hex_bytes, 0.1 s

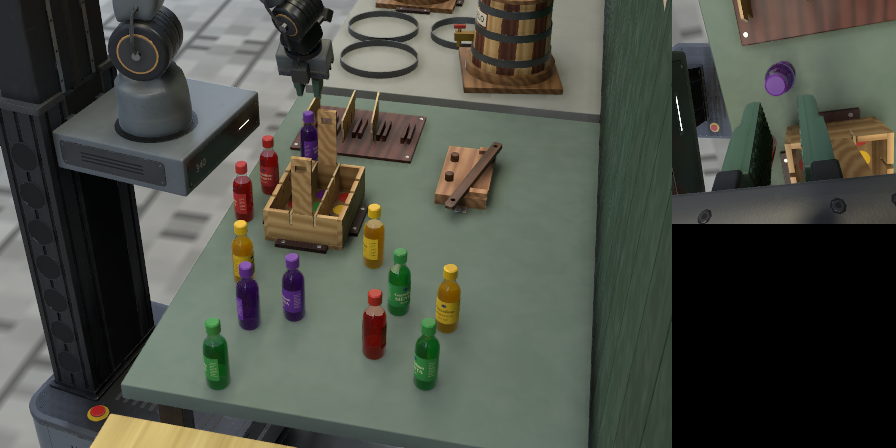R -56 806 1659, 8 93 37, 98 0 -22, 22. Base. Camera 993, 0 56 83, 100 1 0

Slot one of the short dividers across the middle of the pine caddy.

8CB7C68C78087E87E5C32800800800
